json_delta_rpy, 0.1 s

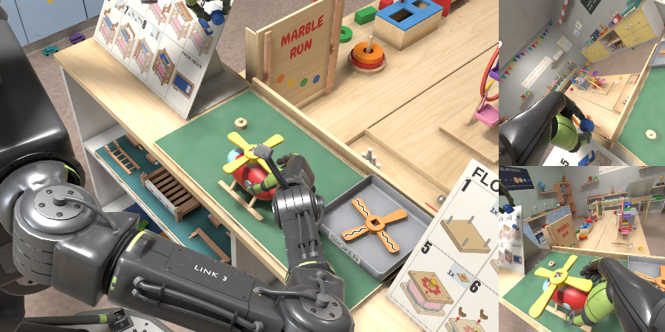R 451 -42 100, -20 70 -69, 96 28 1, 72, tips 15 3 124, 21 90 125, 4 91 125, -13 91 121, -27 89 109. L 507 265 274, 34 4 -94, -89 33 -31, 13, tips 15 -27 124, 15 -65 126, 6 -45 63, -10 -43 56, -22 -41 51. Base. Camera 17 -716 994, 34 59 -73, 87 -50 0

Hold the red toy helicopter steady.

{"right": {"position": {"x": -0.7, "y": 3.6, "z": -6.0}, "grip": 0.74}, "left": {"grip": 0.00}}
